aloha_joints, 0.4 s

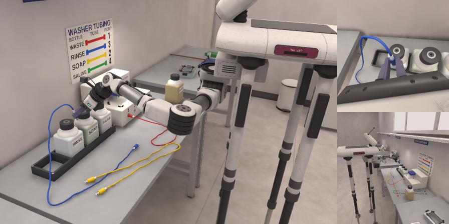R joints -84 92 83 116 -61 -63 129, 793 225 237, 71 14 -69, 20 -98 0, 15. Torso joints 656. Base. Camera 157 1217 823, 20 -87 -45, -97 -25 4
[-1.467, 1.612, 1.450, 2.022, -1.063, -1.092, 2.251, 0.14, 0.656, 0.000, 0.000, 0.000]

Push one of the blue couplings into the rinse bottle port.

[-1.520, 1.513, 1.461, 1.929, -1.040, -0.803, 2.515, 0.00, 0.656, 0.000, 0.000, 0.000]
